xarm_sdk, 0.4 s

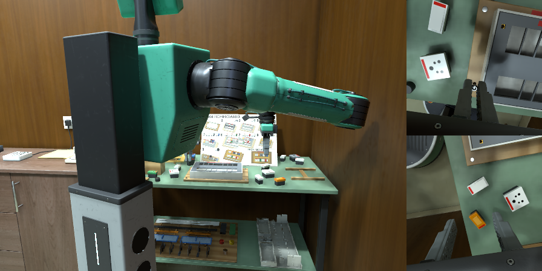R 552 -227 157, 0 0 -100, 94 34 0, 52. L 489 132 93, -1 1 -100, 33 -95 -1, 8. Base. Camera -608 -531 459, 87 46 -20, 46 -89 -2
right.set_servo_cartesian([551.6, -226.7, 156.6, -179.9, 0.1, 109.9])
right.set_gripper_position(404)
left.set_servo_cartesian([489.2, 131.8, 92.7, -179.3, 0.4, 19.1])
left.set_gripper_position(62)
base.move(0.0, 0.0, 0.0)

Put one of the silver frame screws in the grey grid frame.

right.set_servo_cartesian([551.7, -226.8, 156.6, -179.9, 0.1, 109.9])
left.set_servo_cartesian([559.0, 46.5, 92.4, -179.6, 0.1, 19.0])
left.set_gripper_position(0)
